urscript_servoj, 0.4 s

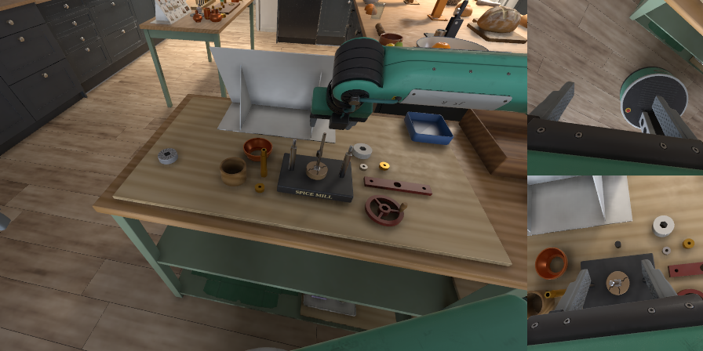R joints 108 55 -98 124 -113 89 89, 573 -273 203, 54 -20 -82, -35 -94 0, 72. L joints 97 81 -81 121 100 -104 42, 436 420 191, 0 0 -100, 0 -100 0, 110. Torso joints 536. Base. Camera 132 -16 527, 68 -15 -72, -21 -98 0
servoj([1.8914, 0.9668, -1.7131, 2.1714, -1.9723, 1.5576, 1.5527]) # right
rq_move(88) # right
servoj([1.7011, 1.4127, -1.4054, 2.1157, 1.7427, -1.8101, 0.7258]) # left
rq_move(0) # left
set_torso([0.536])
set_base([0.000, 0.000, 0.0000])

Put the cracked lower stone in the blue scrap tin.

servoj([1.8891, 0.9490, -1.7028, 2.1841, -1.9650, 1.5640, 1.5757]) # right
set_base([0.000, 0.000, 0.0005])
